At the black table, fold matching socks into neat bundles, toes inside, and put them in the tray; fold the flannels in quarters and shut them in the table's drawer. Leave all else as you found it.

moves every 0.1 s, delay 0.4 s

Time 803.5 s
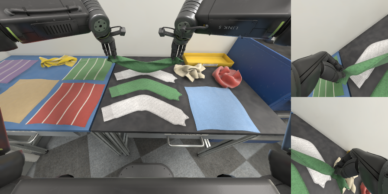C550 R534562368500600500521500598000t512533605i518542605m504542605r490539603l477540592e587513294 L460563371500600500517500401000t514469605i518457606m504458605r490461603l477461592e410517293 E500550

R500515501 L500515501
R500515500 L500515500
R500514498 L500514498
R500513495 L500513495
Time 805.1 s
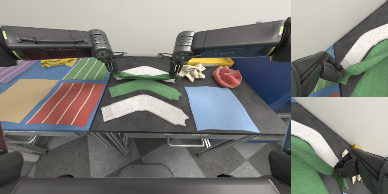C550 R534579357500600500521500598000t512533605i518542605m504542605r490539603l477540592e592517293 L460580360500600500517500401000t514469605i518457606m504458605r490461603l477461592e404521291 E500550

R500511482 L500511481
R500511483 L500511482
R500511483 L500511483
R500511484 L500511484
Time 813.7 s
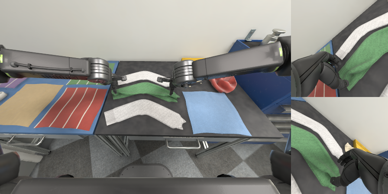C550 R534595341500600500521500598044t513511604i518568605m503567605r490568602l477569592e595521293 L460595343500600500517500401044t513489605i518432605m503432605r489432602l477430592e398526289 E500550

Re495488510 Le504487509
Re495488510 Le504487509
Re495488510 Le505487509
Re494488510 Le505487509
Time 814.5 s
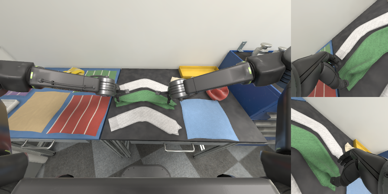C550 R534615341500600500521500598044t513511604i518568605m503567605r490568602l477569592e592532299 L460615343500600500517500401044t513489605i518432605m503432605r489432602l477430592e400537294 E500550

Re495492506 L500499499e505491506
Re495493505 Le505492505
Re496494504 Le505493505
R500498499e496494504 Le504493504
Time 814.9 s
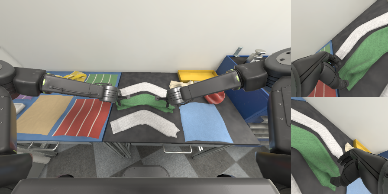C550 R534624341500600500521500598044t513511604i518568605m503567605r490568602l477569592e591538301 L460624343500600500517500401044t513489605i518432605m503432605r489432602l477430592e402542296 E500550

Re497495503 Le504494504
Re497496503 L500498499e503495503
hold
hold
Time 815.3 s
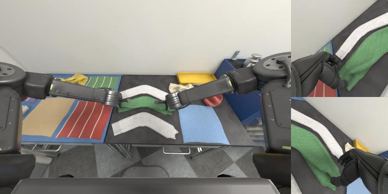C550 R534629341500600500521500598044t513511604i518568605m503567605r490568602l477569592e589541303 L460629343500600500517500401044t513489605i518432605m503432605r489432602l477430592e403545298 E500550

hold
hold
hold
R500498502 L500499501 B498500500
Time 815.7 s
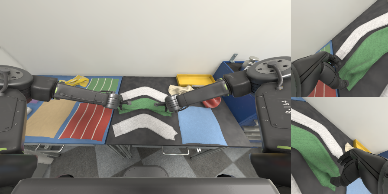C550 R534633341500600500521500598044t513511604i518568605m503567605r490568602l477569592e589544304 L460633343500600500517500401044t513489605i518432605m503432605r489432602l477430592e404547298 E500550

R500499505 L499499504 B495500499
R499499508 L499499507 B492500499
R499498510 L498498509 B489500498
R498498513 L498499512 B487500498
R498499516 L498499515 B486500498
R498499518 L498499517500499500500 B485500498
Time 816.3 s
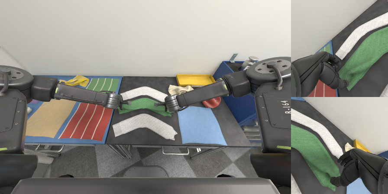C550 R534633342500600500521500598044t513511604i518568605m503567605r490568602l477569592e589544303 L460633344500600500517500401044t513489605i518432605m503432605r489432602l477430592e404547298 E500550

R498500519 L498499518e508498505 B484500497
R497499518500499500500 L498499517 B485500497
R497499517 L497498515 B486500498
R498499516 L497499515 B487500498
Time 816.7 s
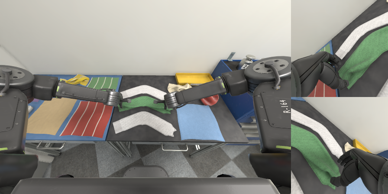C550 R533633347500600500521500598044t513511604i518568605m503567605r490568602l477569592e587544305 L459633349500600500517500401044t513489605i518432605m503432605r489432602l477430592e405547299 E500550

R498499514 L498499513 B488500498
R498499511 L499499510501499500500 B491500498
R499499507 L499499507 B494500499
hold
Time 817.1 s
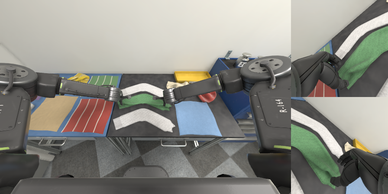C550 R532633353500600499520501598044t513511604i518568605m503567605r490568602l477569592e584544306 L458633355500600499518499402044t513489605i518432605m503432605r489432602l477430592e407547300 E500550

R500500502
hold
hold
hold
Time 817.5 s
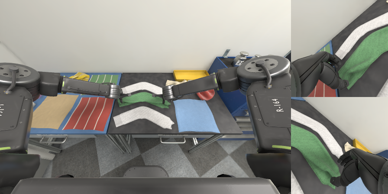C550 R532633357500600500520501598044t513511604i518568605m503567605r490568602l477569592e583545307 L458633358500600500518500402044t513489605i518432605m503432605r489432602l477430592e408547301 E500550

R500499510t500502500i500498500m500499500r500498500l500499500e499507501 L500499510t500499500i500502500m500502500r500502500l500501500e503507502
R500500522501500500500t500505500i500495500m500495500r500495500l500496500e497513502 L499500522501500500500t500495500i500505500m500505500r500505500l500504500e507512505
R500501535l500496500e492516504 L499501536l500504500e511514508
R500502542502500500500t500505500i500495500m500496500r500496500l500496500e485513507 L499502543t500495500i500505500m500505500r500504500l500504500e517513511
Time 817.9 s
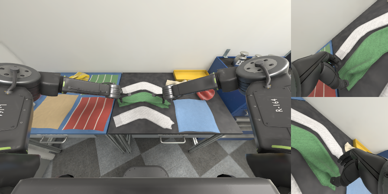C550 R532633356500600500520500598044t513511604i518568605m503567605r490568602l477569592e583545306 L458633358500600500519500402044t513489605i518432605m503432605r489432602l477430592e408547300 E500550

R500503545t501509499i500496500e480513509 L499503546502500501500t500495500m500501500l500503500e524512513
R501505546503500499500t500501500i500499500 L499505546t501486497i500508499m500504499e528514513
R500508544t500507499i500497500m500498500l500499500 L499508545t500497500i500502500m500501500e531517513
R500512540t499497500i500501500m500499500 L500511541502500500500t500503500i500499500e532520512
